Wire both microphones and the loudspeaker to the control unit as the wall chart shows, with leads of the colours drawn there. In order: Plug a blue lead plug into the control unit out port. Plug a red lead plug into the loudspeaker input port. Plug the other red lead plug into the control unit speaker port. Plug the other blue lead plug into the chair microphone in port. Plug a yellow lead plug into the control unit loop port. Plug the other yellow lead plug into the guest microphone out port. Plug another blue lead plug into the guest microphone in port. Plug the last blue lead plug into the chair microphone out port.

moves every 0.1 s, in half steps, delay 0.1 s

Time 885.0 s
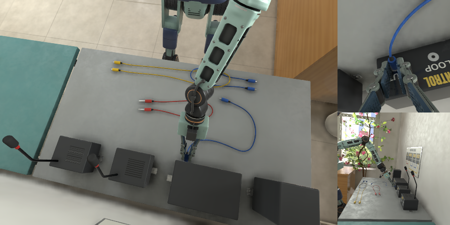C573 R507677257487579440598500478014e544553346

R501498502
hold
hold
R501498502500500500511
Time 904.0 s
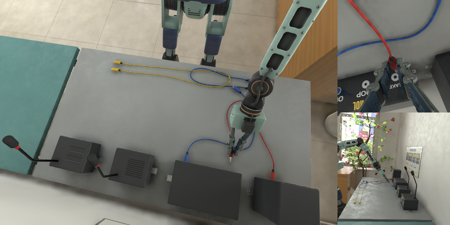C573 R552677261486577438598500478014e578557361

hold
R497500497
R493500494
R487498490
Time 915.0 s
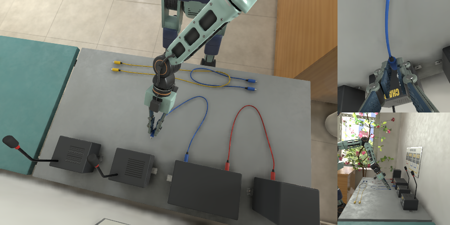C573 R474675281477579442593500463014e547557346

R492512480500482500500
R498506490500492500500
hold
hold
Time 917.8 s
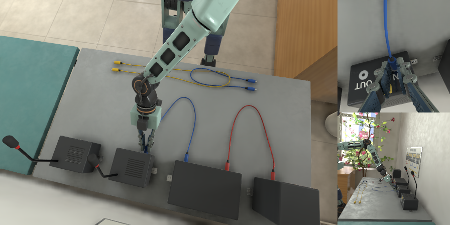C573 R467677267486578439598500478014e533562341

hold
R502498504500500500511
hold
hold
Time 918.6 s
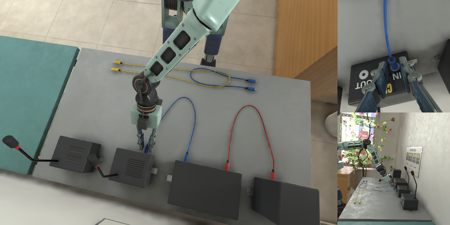C573 R467676267486578439597500478025e534562341

R503478527500508500500
R502468540500516500500e532466515
R493466561500528500500e541460520
R480468578500538500500e542458524
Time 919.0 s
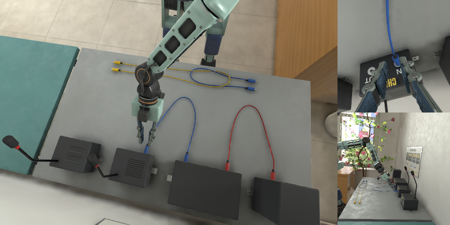C573 R467671274481578440595500469025e538557343

R468476589500544500500e537466521
R459484595502546499500e531474517
R453490600503548501500
R452494598501548502500
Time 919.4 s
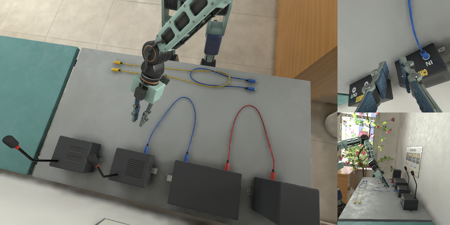C573 R460665295462578450580500440025e546550348

R453498600501548502500
R451500601500550500500
R453502600500550500500e498498501
R453506600501548502500e492504497
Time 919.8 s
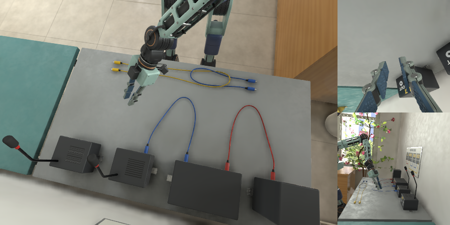C573 R450665317447578467552499415025e548547349

R453510600503548501500e486506493
R453514600502548499500e474508489
R454516597500548500500e464510487
R456520596501548502500e457510485
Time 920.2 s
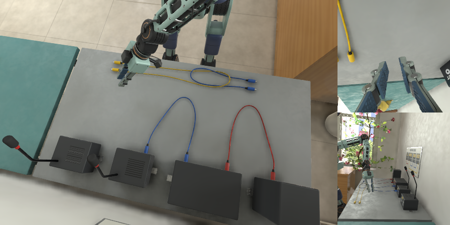C573 R440667339438578488519500402025e545548348

R461520588503544501500e453512487
R466518575502536499500
R476512551500526500500
R485510532500516500500
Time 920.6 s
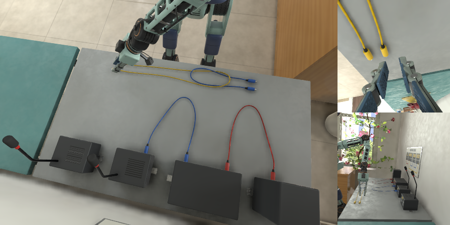C573 R432671357437577508488500401025e535551345

R495504513500508500500
R498500505
hold
hold
R497506499
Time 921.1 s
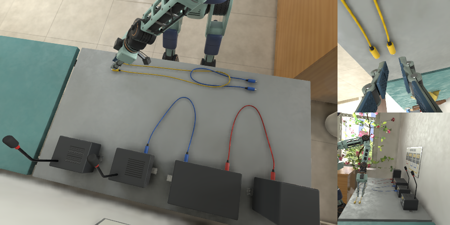C573 R431672360437577511483500402025e532552345

R496516500
R492526501
R492534501
R494538500
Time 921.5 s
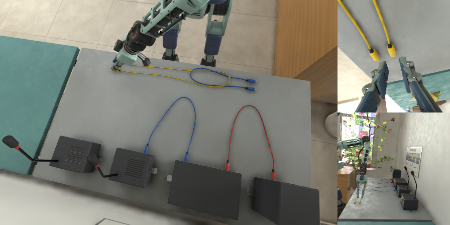C573 R430675360437577511483500401025e531555343

R496534500
R497524499
R498516501
R500508500
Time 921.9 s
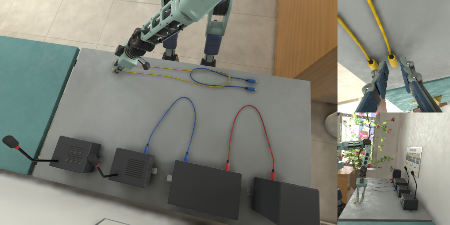C573 R429682360437577511483500401025e529562341

hold
hold
R500500500502500499475
hold
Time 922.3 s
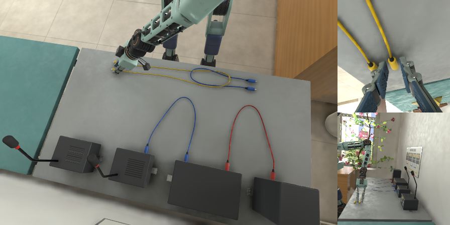C573 R429683360437577511483500401025e529563341

hold
hold
hold
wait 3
R502494499
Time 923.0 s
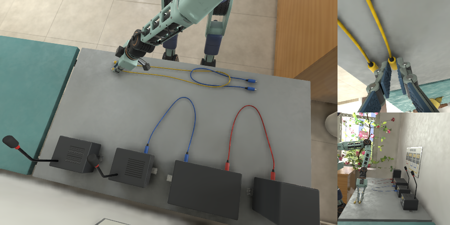C573 R429684360438577511483501401014e529563341

R505484496500496500500
R516472487500492500500
R529462475500486500500
R544460460500480500500
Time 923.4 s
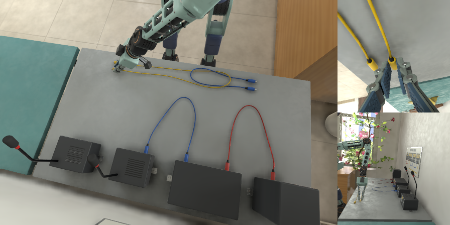C573 R431679358437577508487500401014e531560342

R561462449500474500500
R572470439501472502500
R578478433501470502500
R582484431500468500500e580490531
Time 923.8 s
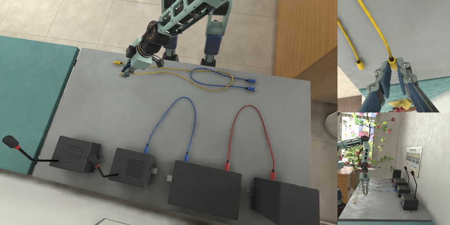C573 R445672346437577496507501400014e545552347

R584488430500468500500e575492534
R584490430500468500500e568492534
R585490428499468498500e558490534
R585492428499470498500e551490533
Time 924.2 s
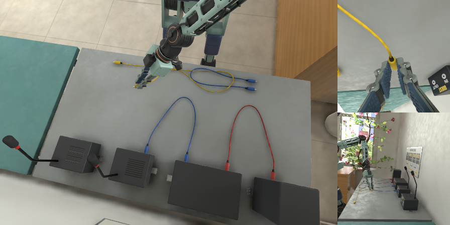C573 R463669330440577481531501405014e562550354

R584496430500470500500e545494531
R584498430500468500500
R584498430500468500500
R584500430499468498500
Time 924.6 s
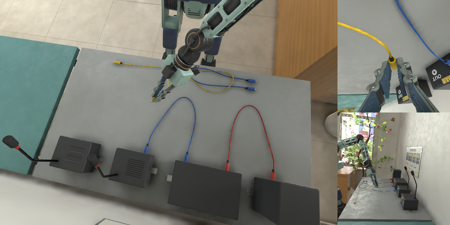C573 R481668314446577468553501415014e572548361

R585502430499468498500
R585504430497468499500
R584506432498468501500
R584508432500468500500
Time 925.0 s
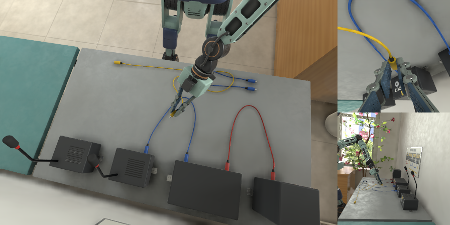C573 R500668299455577455571500430014e578548365

R586510431500468500500e510512504
R584512430499468498500e508516499
R584514430499468498500e501516493
R577516431499468498500e495516487
